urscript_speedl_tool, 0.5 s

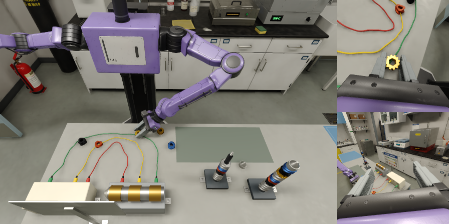R -709 303 454, 75 7 -66, -66 -9 -75, 94. L -142 741 487, -71 66 -24, -32 0 95, 32. Base. Camera 1562, 1 76 64, 100 -1 0

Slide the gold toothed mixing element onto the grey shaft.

speedl(in_tool([0.000, 0.000, 0.000, 0.00, 0.00, 0.00]), a=5) # right
rq_move(0) # right
speedl(in_tool([0.056, -0.021, -0.076, 0.06, 0.00, -0.05]), a=5) # left
rq_move(255) # left
set_base([0.000, 0.000, 0.000])
